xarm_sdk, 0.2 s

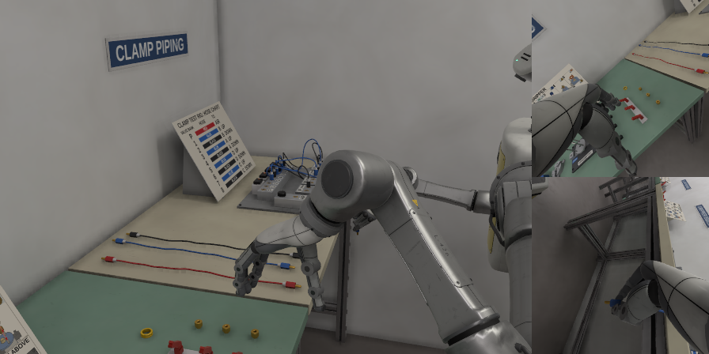R 551 -409 751, 63 -15 -76, 20 98 -2, 0, tips 17 39 134, 17 62 135, 7 48 75, -11 43 66. L 403 528 1052, 0 0 -100, -100 0 0, 104, tips 9 10 133, 25 -112 135, 7 -113 135, -11 -113 131. Base. Camera 120 1146 1469, 43 -85 -32, -89 -45 -1
right.set_servo_cartesian([550.6, -409.2, 751.0, -178.2, 40.1, 169.4])
right.set_gripper_position(0)
right.move_thumb(16.7, 39.3, 133.7)
right.move_index(17.4, 61.6, 135.3)
right.move_middle(6.9, 47.6, 75.1)
right.move_ring(-10.6, 43.1, 66.2)
left.set_servo_cartesian([402.8, 528.2, 1052.1, 179.9, 0.0, -90.0])
left.set_gripper_position(850)
left.move_thumb(8.8, 9.9, 133.1)
left.move_index(24.9, -112.4, 134.8)
left.move_middle(6.5, -112.6, 135.3)
left.move_ring(-11.3, -113.2, 131.3)
base.move(0.0, 0.0, 0.0)

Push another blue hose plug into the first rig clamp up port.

right.set_servo_cartesian([548.7, -409.9, 765.3, -178.5, 40.5, 168.8])
right.move_thumb(20.7, 74.3, 116.7)
right.move_index(24.7, 28.0, 116.6)
right.move_middle(6.9, 47.6, 72.0)
right.move_ring(-10.6, 44.1, 63.2)
left.set_servo_cartesian([402.6, 528.1, 1052.2, 179.9, -0.1, -90.0])
